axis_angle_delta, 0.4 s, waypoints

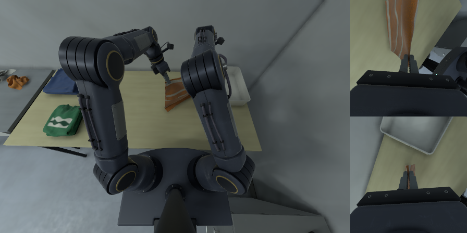R 627 -174 331, 28 -23 -93, -86 -49 -14, 4. L 518 40 332, -12 -33 -93, -84 -47 28, 4. Base. Head 0 62. Camera 38 0 813, 47 0 -88, 0 -100 0

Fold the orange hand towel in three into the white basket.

right position: -0.1 0.0 0.0; rotation: 0.13 -0.36 0.92 0.1; gripper: 0.4
left position: 0.0 0.0 0.0; rotation: 0.02 0.06 1.00 0.5; gripper: 0.4
base: 0.0 0.0 0.0
